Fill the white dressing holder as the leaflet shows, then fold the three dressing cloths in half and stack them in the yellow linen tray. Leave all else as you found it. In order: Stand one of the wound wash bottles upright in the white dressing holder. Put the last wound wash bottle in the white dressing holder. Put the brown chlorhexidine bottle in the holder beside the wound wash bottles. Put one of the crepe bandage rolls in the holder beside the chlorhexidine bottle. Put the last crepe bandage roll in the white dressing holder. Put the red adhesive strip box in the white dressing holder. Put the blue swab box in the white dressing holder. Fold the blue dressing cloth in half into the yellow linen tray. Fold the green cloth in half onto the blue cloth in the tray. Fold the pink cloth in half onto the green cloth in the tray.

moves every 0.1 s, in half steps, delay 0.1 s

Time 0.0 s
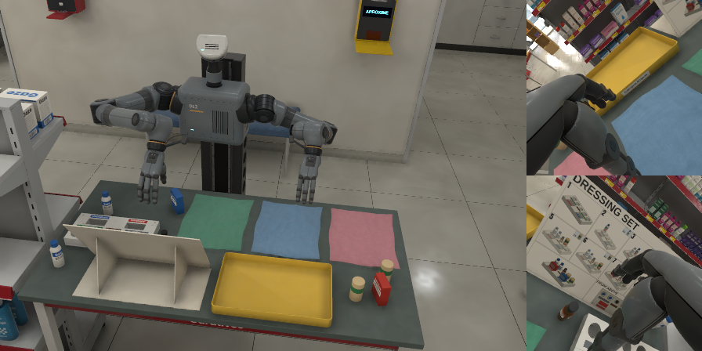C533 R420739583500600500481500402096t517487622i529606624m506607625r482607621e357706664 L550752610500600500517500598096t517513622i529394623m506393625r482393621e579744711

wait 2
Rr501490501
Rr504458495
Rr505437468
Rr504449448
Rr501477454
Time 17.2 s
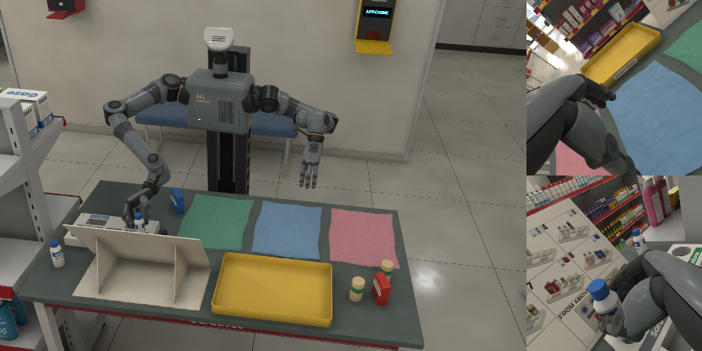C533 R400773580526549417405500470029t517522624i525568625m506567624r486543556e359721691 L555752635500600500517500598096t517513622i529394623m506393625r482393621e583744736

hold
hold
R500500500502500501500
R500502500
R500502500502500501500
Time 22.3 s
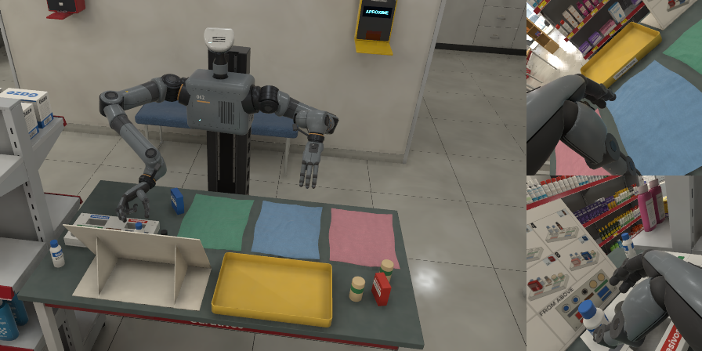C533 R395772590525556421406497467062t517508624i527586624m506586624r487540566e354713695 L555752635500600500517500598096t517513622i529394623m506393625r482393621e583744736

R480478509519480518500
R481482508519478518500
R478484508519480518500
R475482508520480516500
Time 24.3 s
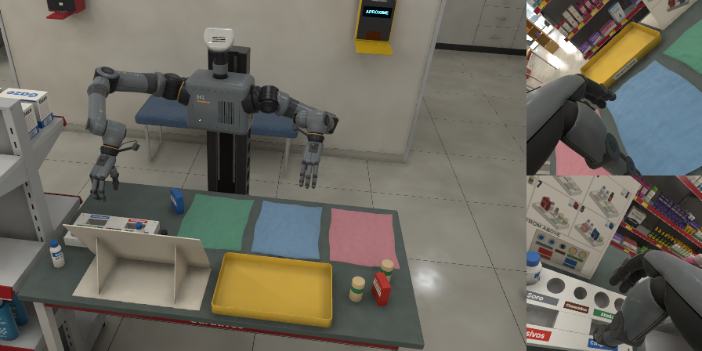C533 R370756601503600498462499408062t517508624i527586624m506586624r487540566e347693708 L555752635500600500517500598096t517513622i529394623m506393625r482393621e583744736

R496496502
hold
hold
hold
B505500500
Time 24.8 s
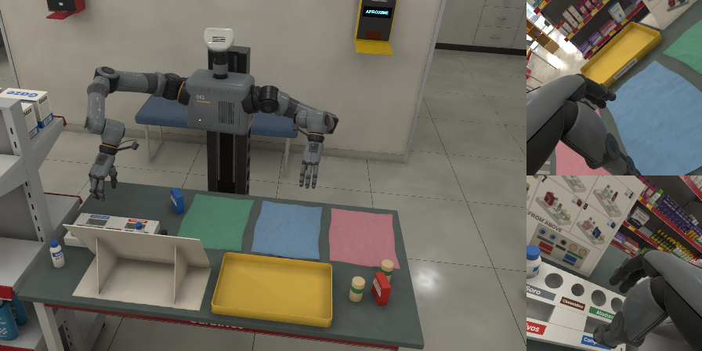C533 R369755602500600500465500406062t517508624i527586624m506586624r487540566e348692708 L555752635500600500517500598096t517513622i529394623m506393625r482393621e583744736

B518500500
B534500500
R498508490 B546500499
R496510489503500500500 B549500499
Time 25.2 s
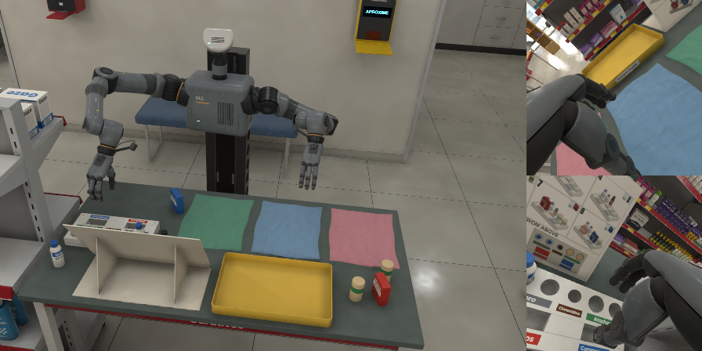C533 R368754596500600499465499406062t517508624i527586624m506586624r487540566e346692700 L554751629500600499517501598096t517513622i529394623m506393625r482393621e582744728

R498504496 B545500499
B533500500
B516500500
hold
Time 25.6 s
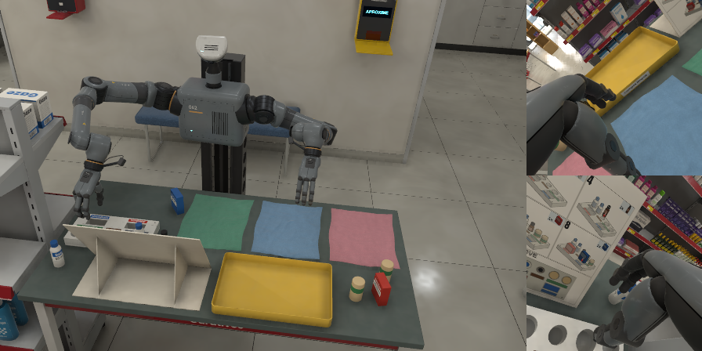C533 R364756575500600501465501407062t517508624i527586624m506586624r487540566e343692682 L549752608500600501518499598096t517513622i529394623m506393625r482393621e578744709

hold
hold
hold
hold
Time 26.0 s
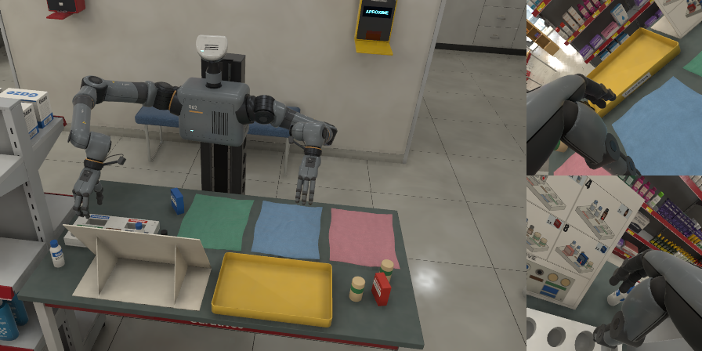C533 R364755576500600500465500407062t517508624i527586624m506586624r487540566e343692681 L549751609500600500517500598096t517513622i529394623m506393625r482393621e578744709

hold
hold
hold
hold
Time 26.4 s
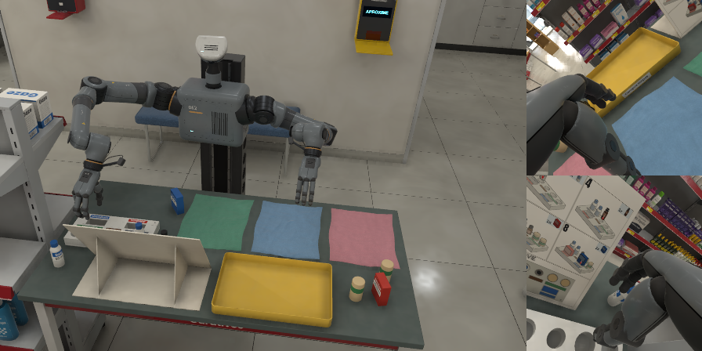C533 R364755575500600500465500406062t517508624i527586624m506586624r487540566e343692681 L549752608500600500517500598096t517513622i529394623m506393625r482393621e578744709

R492502494
R485504487500502500500
R477504481
R469506475500502500500
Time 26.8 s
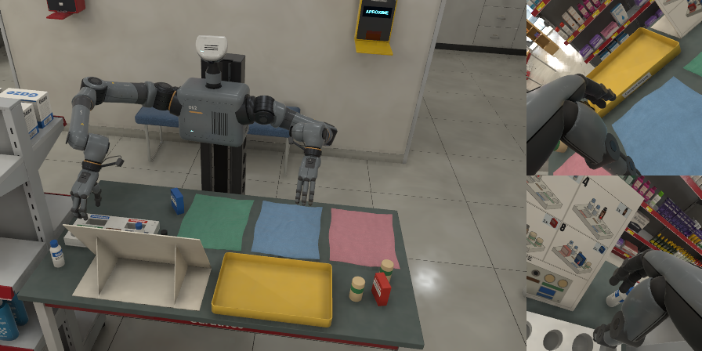C533 R362755574500600501464500407062t517508624i527586624m506586624r487540566e343693680 L549752608500600500517500598096t517513622i529394623m506393625r482393621e578744709

R461508468500504500500
R452510464
R449510461498504499500
R450512459497504500500
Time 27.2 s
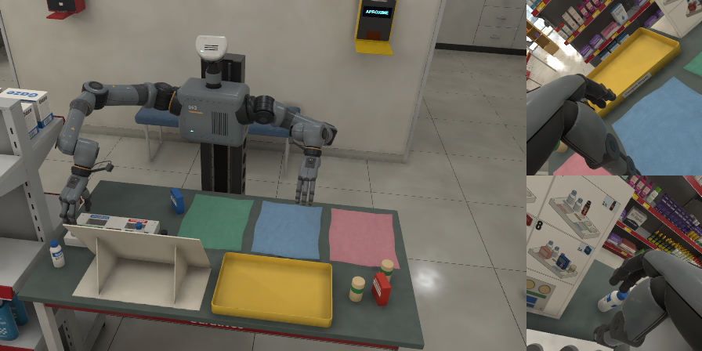C533 R354757567500600501462501407062t517508624i527586624m506586624r487540566e345696676 L549752608500600500517500598096t517513622i529394623m506393625r482393621e578744709

R452510461499504502500
R452510461500506500500
R452514461
R455520463497504500500
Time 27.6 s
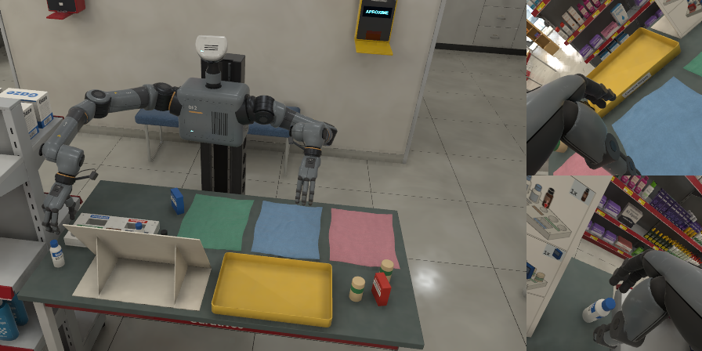C533 R343759559501600501459501409062t517508624i527586624m506586624r487540566e350702669 L549752608500600500517500598096t517513622i529394623m506393625r482393621e578744709

R466528475
R482534488499502502500
R494530495
R500522497
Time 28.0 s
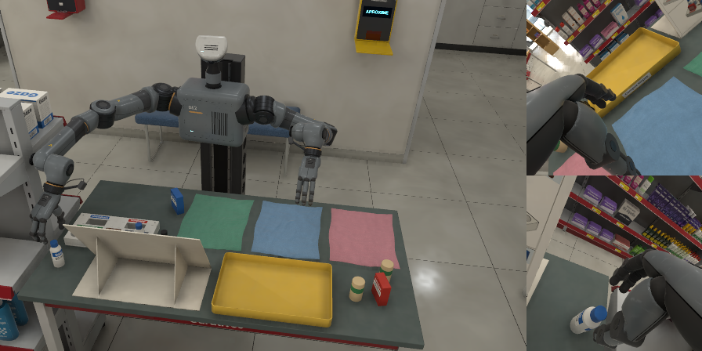C533 R336765553500600500457501410062t517508624i527586624m506586624r487540566e355709663 L549752608500600500517500598096t517513622i529394623m506393625r482393621e578744709

R500512500
hold
hold
hold
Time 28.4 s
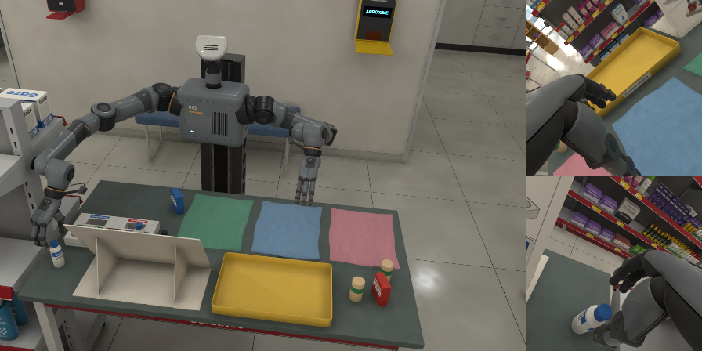C533 R336769553500600500457500410062t517508624i527586624m506586624r487540566e355711662 L549752608500600500517500598096t517513622i529394623m506393625r482393621e578744709

R500510500
R500522500
R500534500
R500540500
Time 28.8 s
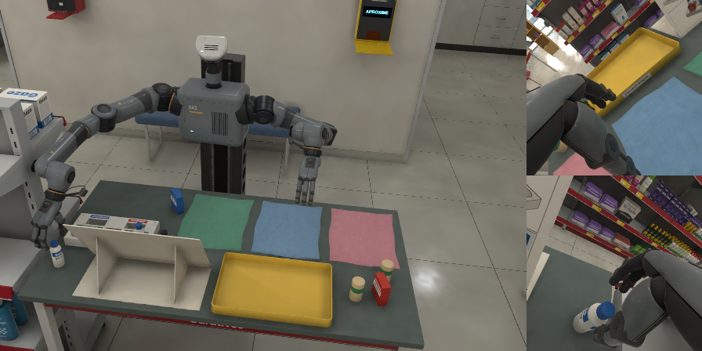C533 R335772553500600500457500410062t517508624i527586624m506586624r487540566e356712662 L549752608500600500517500598096t517513622i529394623m506393625r482393621e578744709

R500546503
R499546502
R500538500
R503526500
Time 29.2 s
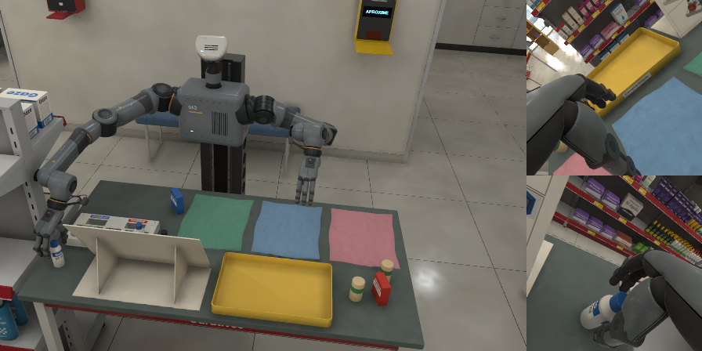C533 R335782553500600500457500410062t517508624i527586624m506586624r487540566e357717661 L549752608500600500517500598096t517513622i529394623m506393625r482393621e578744709

R500512500
hold
hold
hold
Rt500505500i499494500m500495500
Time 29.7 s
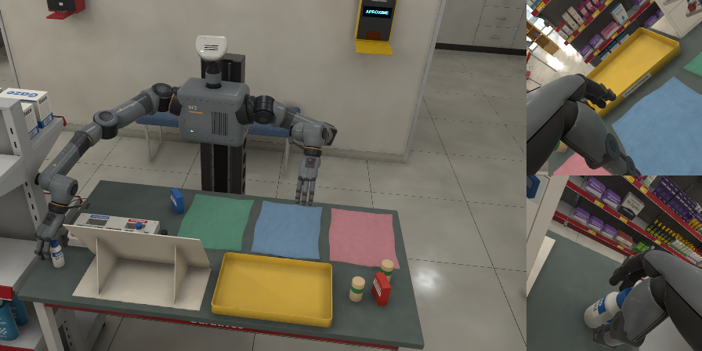C533 R336784553500600500457500410062t517508624i527586624m506586624r487540566e357719661 L549752608500600500517500598096t517513622i529394623m506393625r482393621e578744709

hold
Ri499494500m500495500
Rt500504500i499495500m500495500
Rt500504500i500495500m500495500
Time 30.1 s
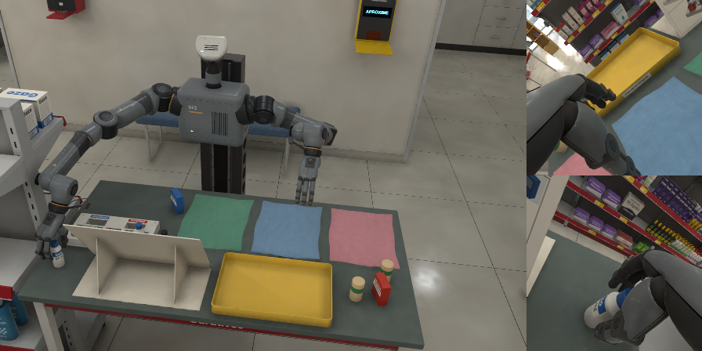C533 R336784553500600500457500410052t517512624i527580624m506581624r487540566e357719661 L549752608500600500517500598096t517513622i529394623m506393625r482393621e578744709

Ri500495500m500495500
Rt500504500i500496500m500495500
Rt500504500i500496500m500495500
Rt500504500i500496500m500495500
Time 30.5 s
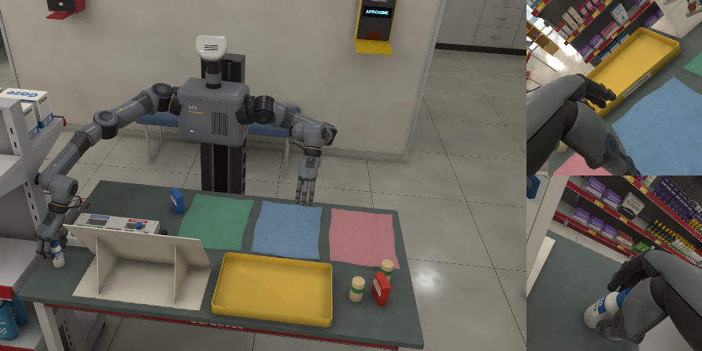C533 R336784553500600500457500410041t517517624i526574624m506574624r487540566e357719661 L549752608500600500517500598096t517513622i529394623m506393625r482393621e578744709

Rt500504500i500496500m500495500
Rt499504500i500496500m500495500
Rt499505500i500496500m500495500
Rt499500500i500496500m500499500
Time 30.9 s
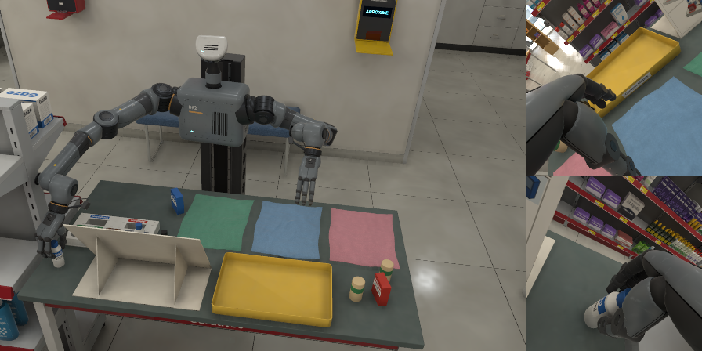C533 R336784553500600500457500410032t517521624i526569624m506569625r487540566e357719661 L549752608500600500517500598096t517513622i529394623m506393625r482393621e578744709

Ri500496501
Ri500496500
Rt501504500i500501500m500498500
Rt501509499i500499499m500496499r500500499
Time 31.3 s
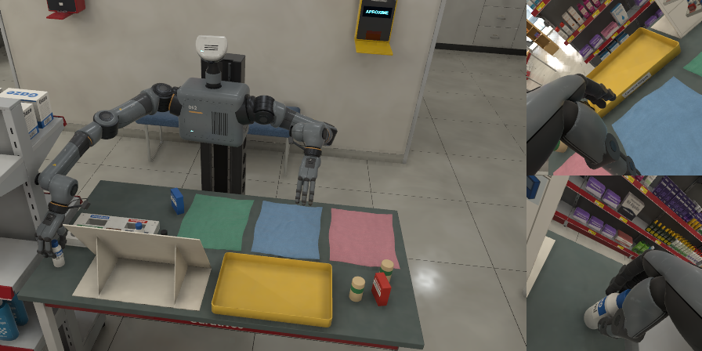C533 R336784553500600500457500410031t516519624i525566625m506569625r487540566e357719661 L549752608500600500517500598096t517513622i529394623m506393625r482393621e578744709

Rt501512498i500498499r500500497
Rt501508498
Rt500508498i500496499m500495498r500500497
Rt500507499r500500497
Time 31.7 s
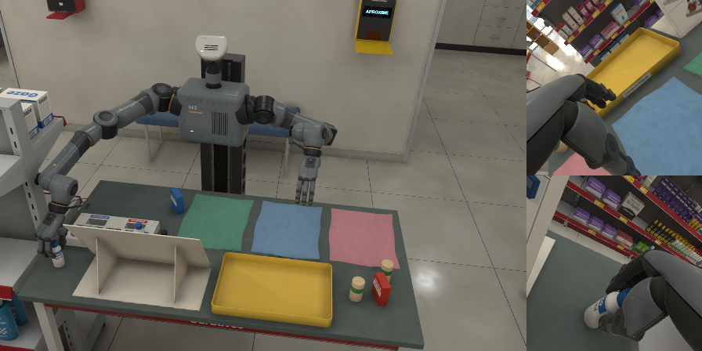C533 R336784553500600500457500410029t517522624i525567625m506568625r487540564e357719661 L549752608500600500517500598096t517513622i529394623m506393625r482393621e578744709

hold
Rm500495499r500500497
hold
hold
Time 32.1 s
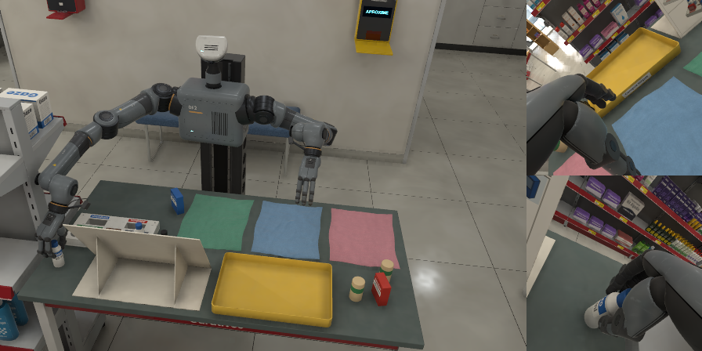C533 R336784553500600500457500410029t517522624i525566624m506568625r487540560e357719661 L549752608500600500517500598096t517513622i529394623m506393625r482393621e578744709

R502488501r500501499
R500476500
R499462502
R500452503
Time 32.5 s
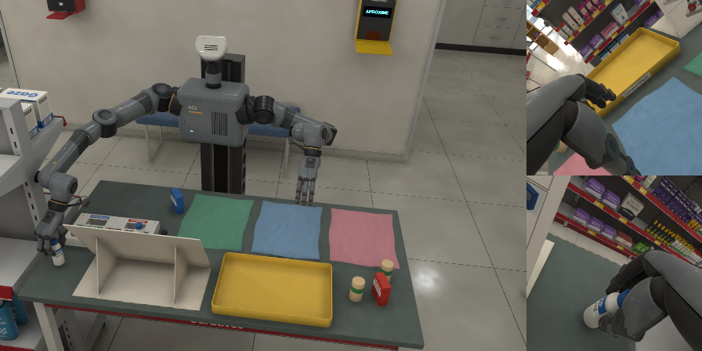C533 R336781553500600500457500410029t516522624i525566624m506568625r487541559e357717661 L549752608500600500517500598096t517513622i529394623m506393625r482393621e578744709

R506440508t501509498r500501499
R514436517500498500500t501510498m500495498
R527448533500494500500t501511498i500496499m500494498r500501498
R540466549500488500500
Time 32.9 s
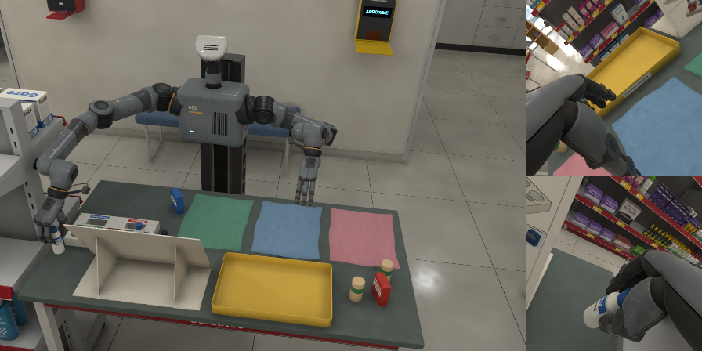C533 R338768555500600500458500409028t517522624i525566624m506568625r487542558e353710664 L549752608500600500517500598096t517513622i529394623m506393625r482393621e578744709

R547482556501486498500
R547492556501488498500
R548494555501488498500e475468544
R552494553501488498500e479470542
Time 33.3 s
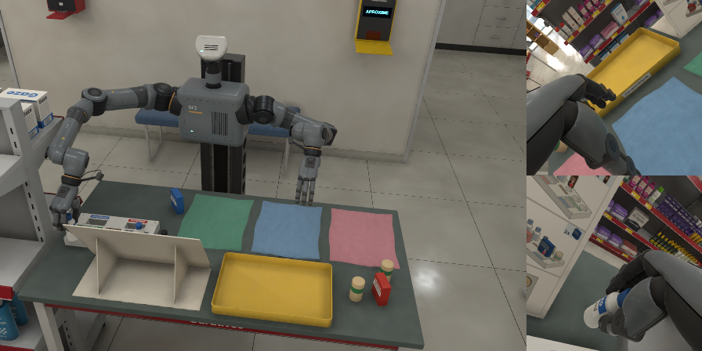C533 R348765567500600500466500406028t517522624i525566624m506568625r486543557e344702676 L549752608500600500518500598096t517513622i529394623m506393625r482393621e578744708

R558496550500488500500
R562496541500488500500
R568498527503488500500
R573502518503488500500
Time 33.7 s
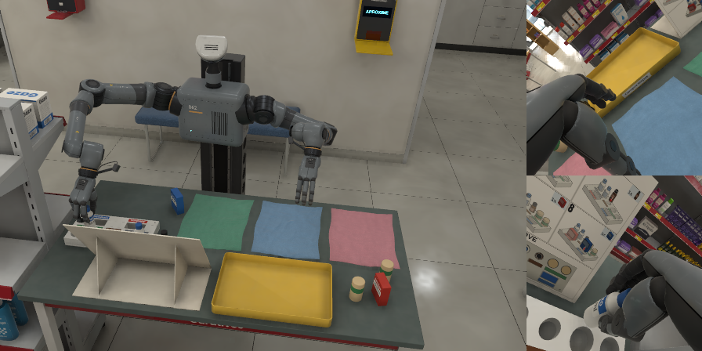C533 R361764577500600499475499403028t517522624i525566624m506568625r486543557e340697683 L549752608500600500518500598096t517513622i529394623m506393625r482393621e578744709

R574504511501488498500
R575502507501488498500
R575504507500488500500
R572508507500488500500
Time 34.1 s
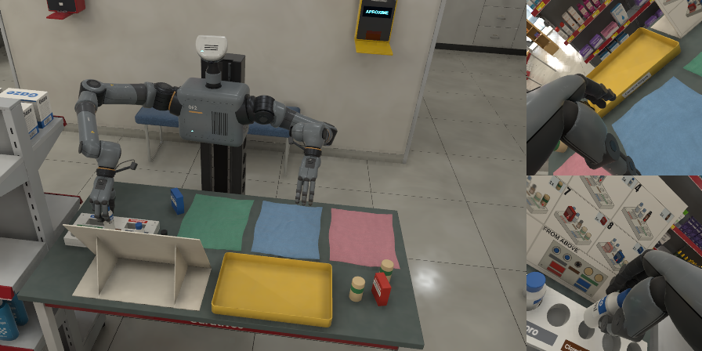C533 R377765579500600500484500401028t517522624i525566624m506568625r486543557e341696681 L549752608500600500517500598096t517513622i529394623m506393625r482393621e578744709

R553520505
R532532503500496500500
R512534502
R502526501
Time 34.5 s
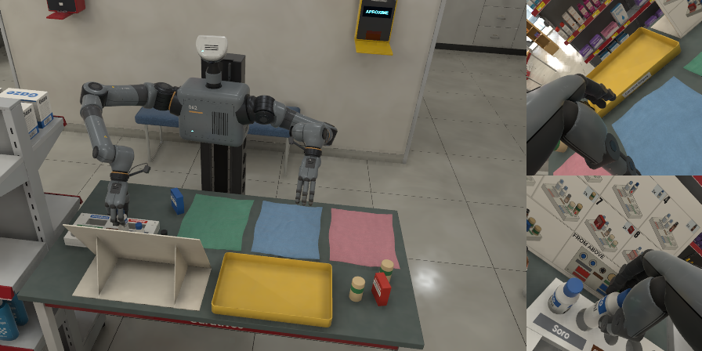C533 R387770580500600500489500401028t517522624i525566624m506568625r486543557e344697677 L550752608500600500517500598096t517513622i529394623m506393625r482393621e578744709

R499514502
hold
hold
hold
R500502500
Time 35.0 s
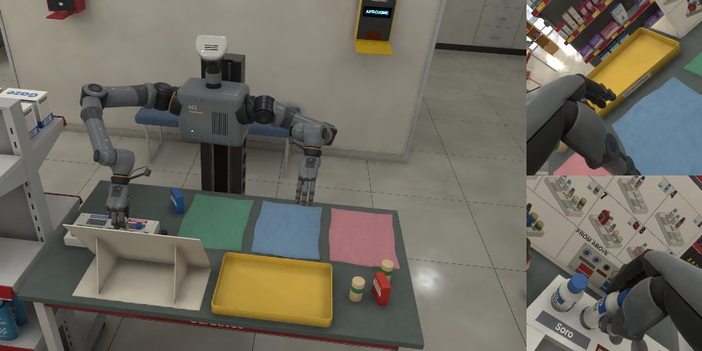C533 R387773580500600500489500401028t517522624i525566624m506568625r486543557e344698676 L549752608500600500517500598096t517513622i529394623m506393625r482393621e578744709

R500506500
R500508500
R500508500
R500510500
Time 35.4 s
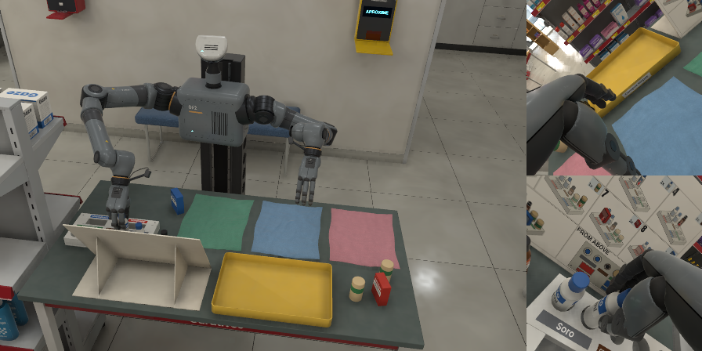C533 R387774580500600500489500401028t517522624i525566624m506568625r486543557e344699676 L549752608500600500517500598096t517513622i529394623m506393625r482393621e578744709

R500510500
R500510500
R502510501
R502512501e504498495
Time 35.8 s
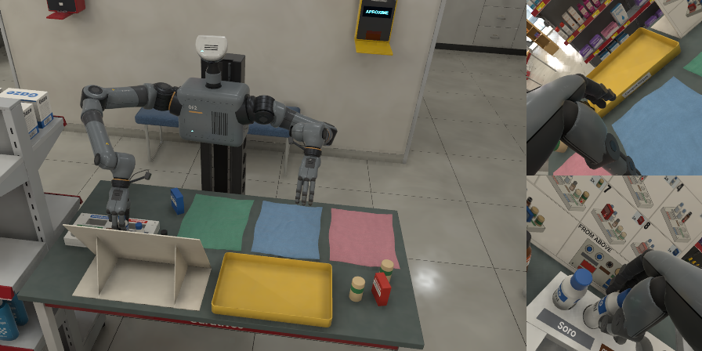C533 R387777580500600500489500401028t517522624i525566624m506568625r486543557e344699676 L549752608500600500517500598096t517513622i529394623m506393625r482393621e578744709

R500512500
R500508500
R500510500
R500510500
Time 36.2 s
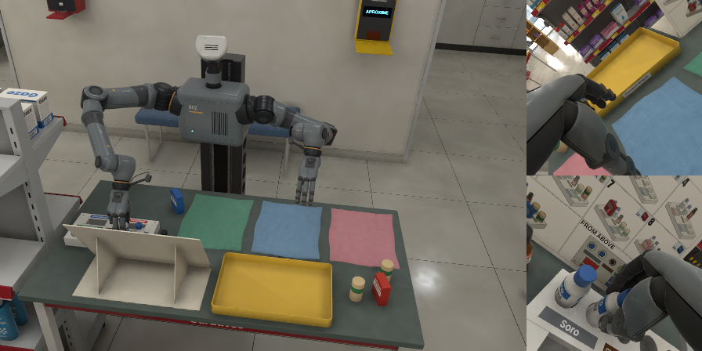C533 R387779580500600500489500401028t517522624i525566624m506568625r486543557e345700675 L549752608500600500517500598096t517513622i529394623m506393625r482393621e578744709

R499510502
R499510502
R500512500
R500512500
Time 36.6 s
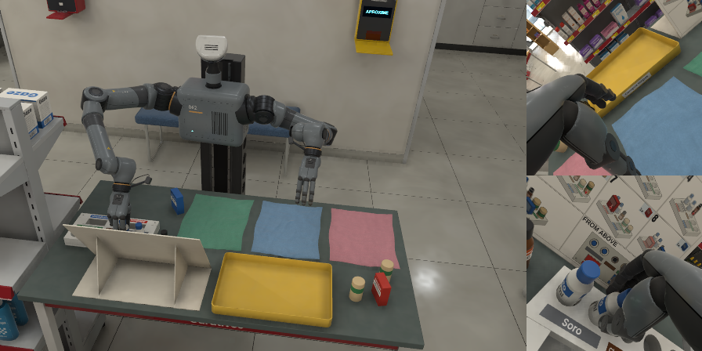C533 R387781580500600500489500401028t517522624i525566624m506568625r486543557e345701674 L549752608500600500517500598096t517513622i529394623m506393625r482393621e578744709

R500508500t500510498
R500506500
R500500500
hold
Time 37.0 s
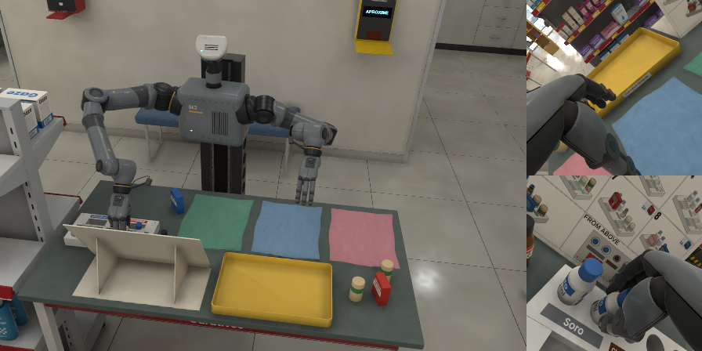C533 R387783580500600500489500401028t516522624i525566624m506568625r486543557e345701674 L549752608500600500517500598096t517513622i529394623m506393625r482393621e578744709

hold
hold
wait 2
Rt500506499i500497499m500496498
Rt500501500i500499500m500499500
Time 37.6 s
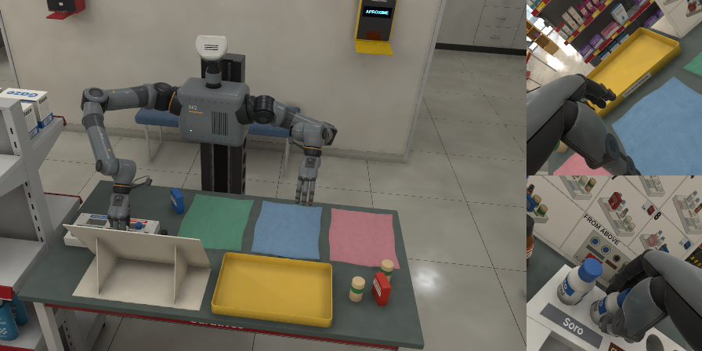C533 R387783580500600500489500401028t516522624i525566624m506568625r486543557e345701674 L549752608500600500517500598096t517513622i529394623m506393625r482393621e578744709

Rt500499500i500501500m500501500
Rt500499500i500502500m500502500
Rt500498500i500503500m500502500
Rt500498500i500503500m500503500
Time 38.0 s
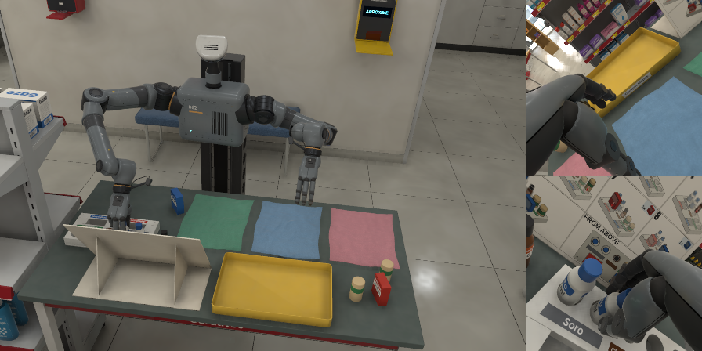C533 R387783580500600500489500401032t516520624i525568624m506569625r486543557e345701674 L549752608500600500517500598096t517513622i529394623m506393625r482393621e578744709

Rt500494500i501509500m500508500r500499503
Rt501489500i501514500m500513500r500498506
Rt501491500i501513500m500512500r500498507
Rm500507500r500499506
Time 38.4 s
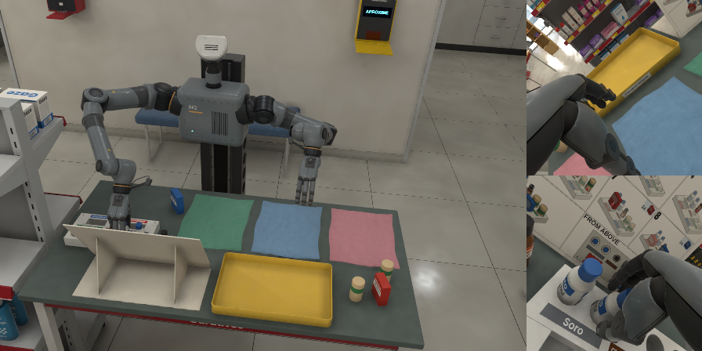C533 R387783580500600500489500401051t516512624i526579624m506580625r487541561e345701674 L549752608500600500517500598096t517513622i529394623m506393625r482393621e578744709

Rt500499500r500500504
hold
R500496500
R499486502r500500501
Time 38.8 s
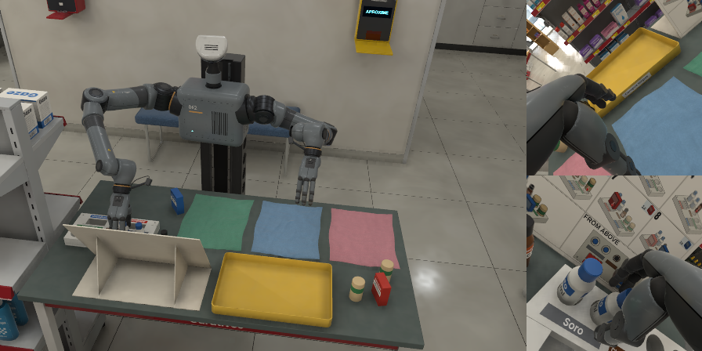C533 R387783580500600500489500401058t517509624i527584624m506584625r487541566e345701674 L549752608500600500517500598096t517513622i529394623m506393625r482393621e578744709

R499474502
R500462500
R500452500
R500440500
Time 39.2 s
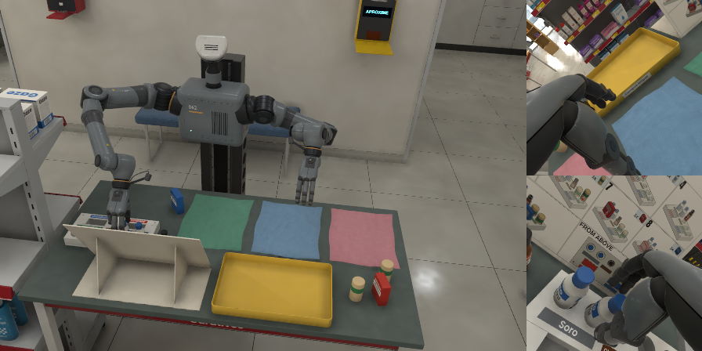C533 R387776580500600500489500401058t517509624i527584624m506584625r487541567e344699675 L549752608500600500517500598096t517513622i529394623m506393625r482393621e578744709

R508436499
R528446497500498500500
R549462494500496500500
R563482489500496500500
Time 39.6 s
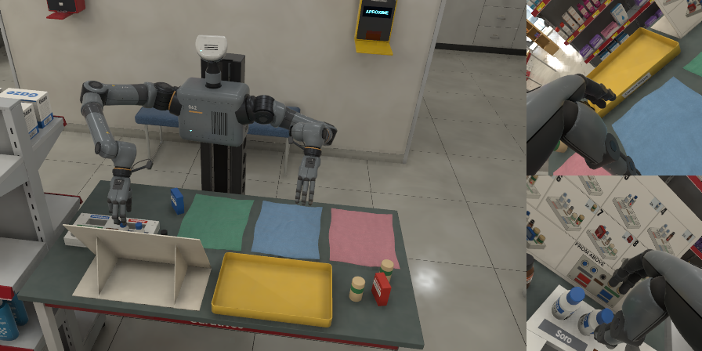C533 R391764580500600500490500400058t517509624i527584624m506584625r487541567e345695677 L549752608500600500518500598096t517513622i529394623m506393625r482393621e578744709

R569496489500496500500
R571500489500494500500
R569500489500494500500
R571500489500494500500e539494465
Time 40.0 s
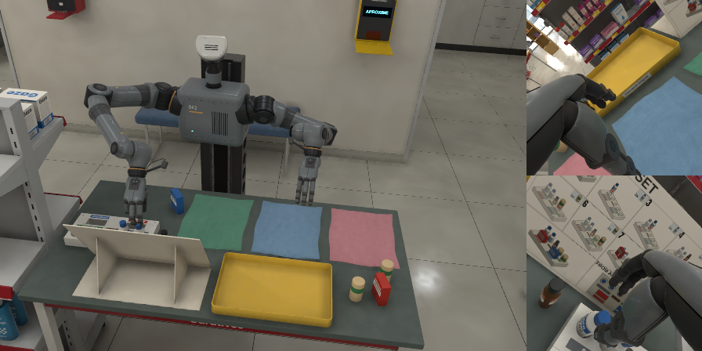C533 R406763577500600500494500400058t517509624i527584624m506584625r487541567e351695670 L549752608500600500517500598096t517513622i529394623m506393625r482393621e578744709

R570502490500494500500
R569506489500494500500
R557516490
R535530495498498499500
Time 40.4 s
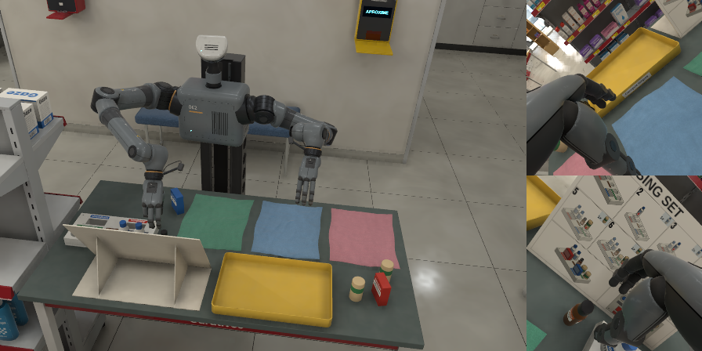C533 R421764575500600500498500400058t517509624i527584624m506584625r487541567e359694662 L549752608500600500517500598096t517513622i529394623m506393625r482393621e578744709

R514538499
R503532500
R499522502
R499512502
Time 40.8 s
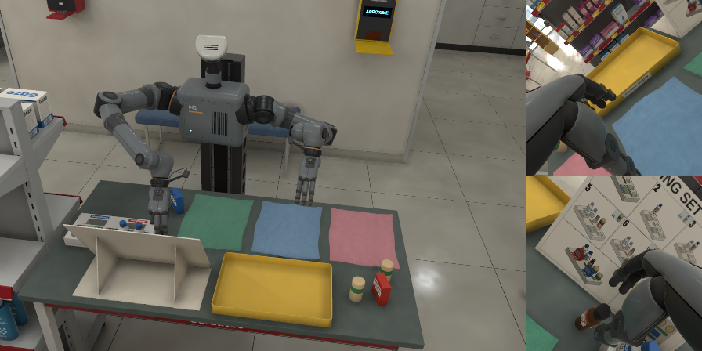C533 R425771574500600500499500400058t517509624i527584624m506584625r487541567e363697659 L549752608500600500517500598096t517513622i529394623m506393625r482393621e578744709

hold
hold
R500508500
R498518499
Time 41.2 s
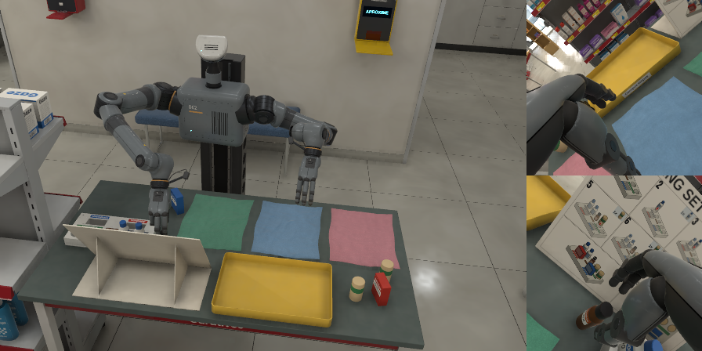C533 R425772574500600500499500400058t517509624i527584624m506584625r487541567e363698658 L549752608500600500517500598096t517513622i529394623m506393625r482393621e578744709

R498528499
R500536500
R500542500
R497540500
